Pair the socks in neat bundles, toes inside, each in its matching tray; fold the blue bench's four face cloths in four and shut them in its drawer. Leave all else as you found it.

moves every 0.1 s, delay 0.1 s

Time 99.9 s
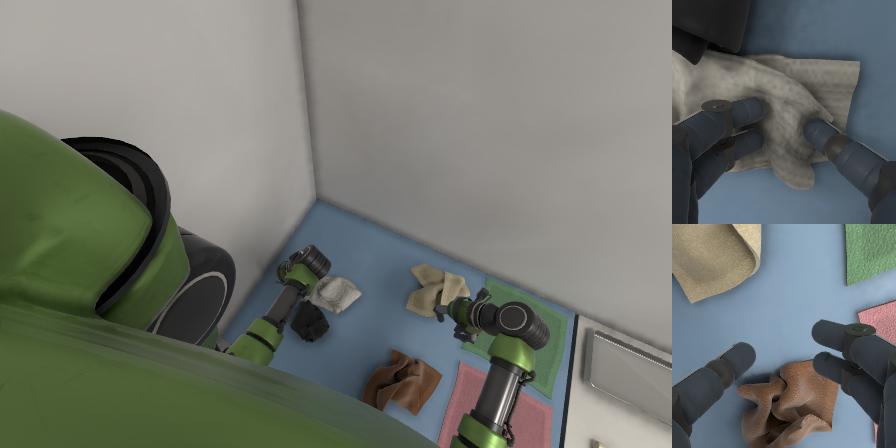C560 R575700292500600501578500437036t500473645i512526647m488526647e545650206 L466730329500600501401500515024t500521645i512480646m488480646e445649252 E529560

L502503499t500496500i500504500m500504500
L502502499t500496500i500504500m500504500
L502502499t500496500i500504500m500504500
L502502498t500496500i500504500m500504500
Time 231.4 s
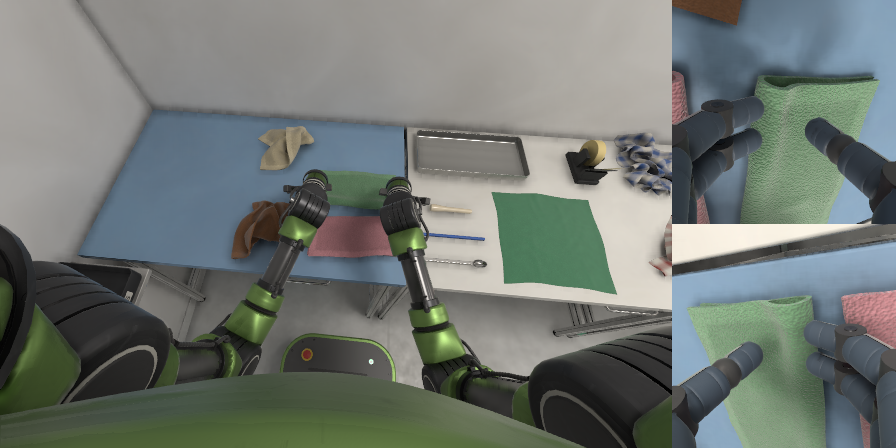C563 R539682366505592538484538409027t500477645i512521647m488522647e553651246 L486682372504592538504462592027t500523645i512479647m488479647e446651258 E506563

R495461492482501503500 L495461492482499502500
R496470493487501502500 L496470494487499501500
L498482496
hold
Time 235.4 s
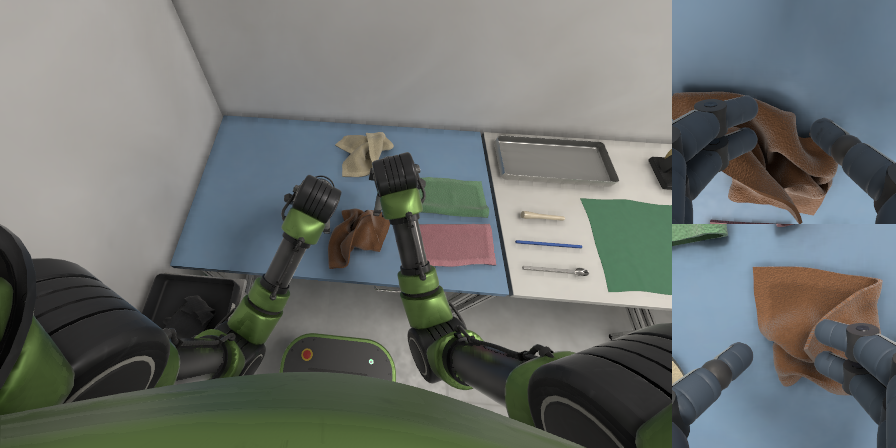C563 R529666354500600502483502401040t500471645i512528647m488527647e548648261 L490671343500600502501498600034t500526646i512475647m488475647e447651257 E506563

R486501486499498500500 L510510463499497500500
R488501487 L509510467500497500500
R490501489500498500500 L508509473
R492501491 L506507479500498500500
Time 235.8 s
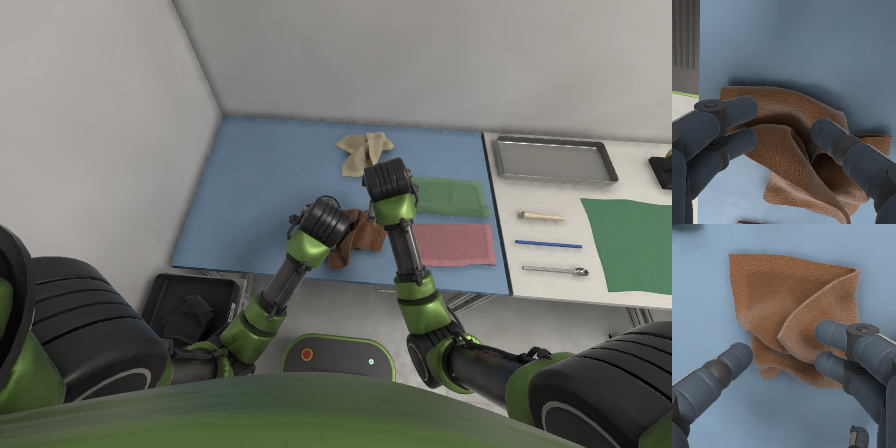C563 R525666350500600500485500401040t500471645i512528647m488527647e548649259 L493674331500600500498500600034t500526646i512475647m488475647e443651251 E506563

L504504487
hold
hold
hold
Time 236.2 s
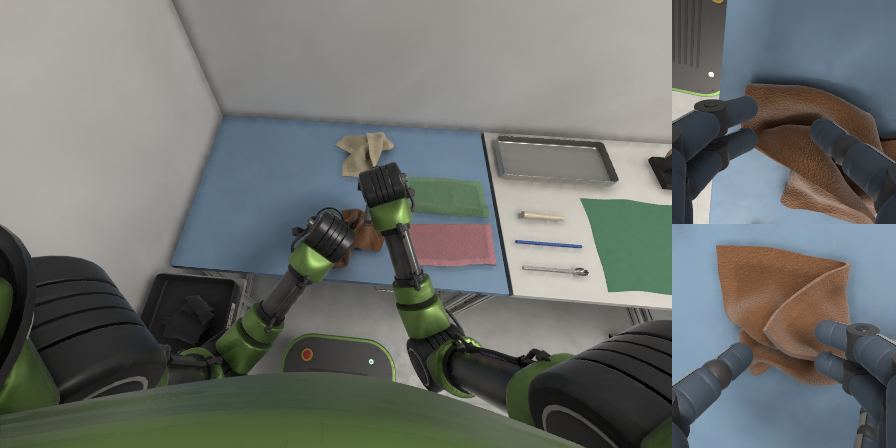C563 R522667348500600500486500401040t500471645i512528647m488527647e548649258 L495676326500600501496499600034t500526646i512475647m488475647e440650249 E506563

hold
hold
hold
L501499499
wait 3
R506499502t500503500i500497500m500498499 L505496501500501500500t500504500i500496500m500496500
R512500506t500505499i500496499m500495499 L510492504t500509500i500491500m500491500
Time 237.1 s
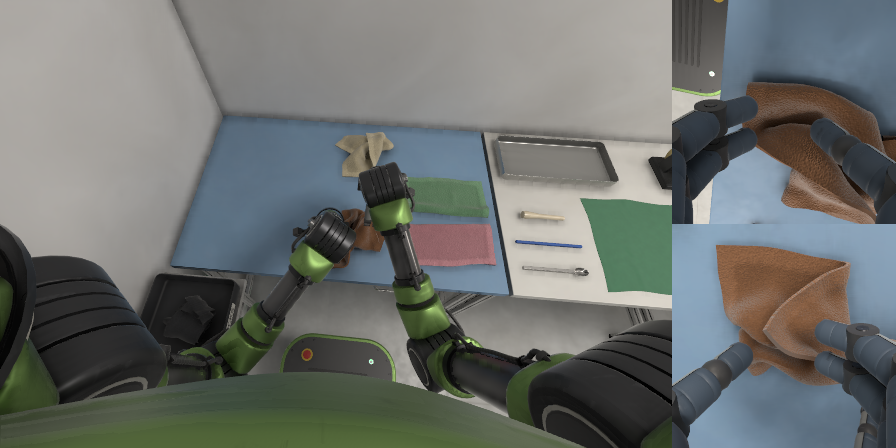C563 R522667348500600500486500401040t500471645i512528647m488527647e548649258 L495676325500600500496500600034t500526646i512475647m488475647e440650249 E506563

R521500511t500503500i500497500m500498500 L517488509500503500500
R528500514t500505499i500496499m500495499 L522485514500504500500
R533500515t500499500i500500501m500501500 L526485517500504500500
R535501514m500501500 L527488519500504500500
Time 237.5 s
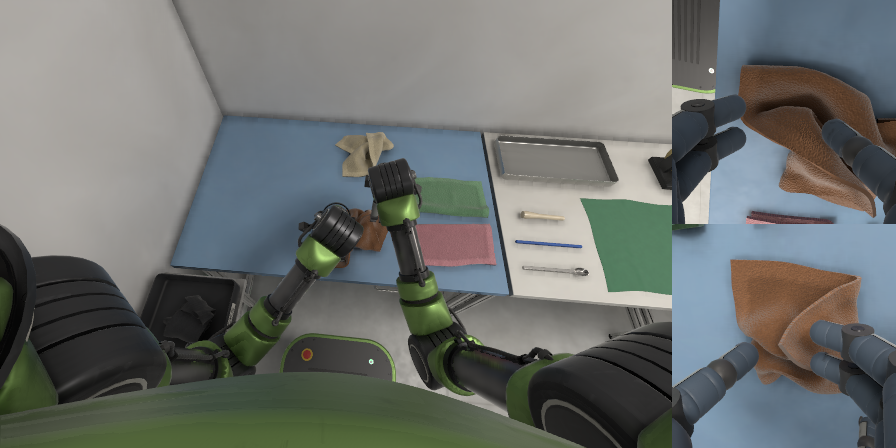C563 R528667351500600500486500401032t500475645i512525646m488524646e549649259 L499673328500600500499500600050t500534645i512467647m488467647e444651253 E506563

R535501513t500498501 L528492519500504500500
R535501511 L528495520500505500500
R535502509500501500500 L527498521500504500500
R536503508500502500500i500500499 L527499523500504500500
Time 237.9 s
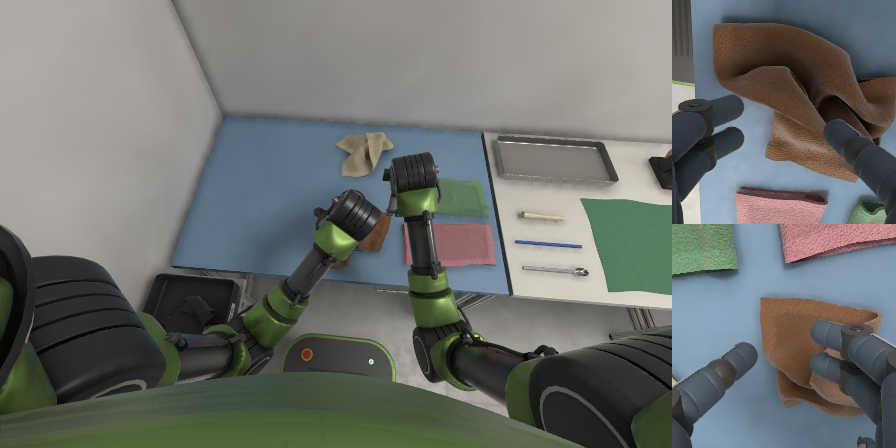C563 R539668356500600500486500401034t500474645i512525647m488525646e550649261 L508670334500600500504500600051t500535645i512466647m488466647e452650261 E506563

R536505506 L527501524500504500500
R535506505501502500500 L526502523500504499500
R529506503501502500500 L521503519
R522505501 L515502514501502499500
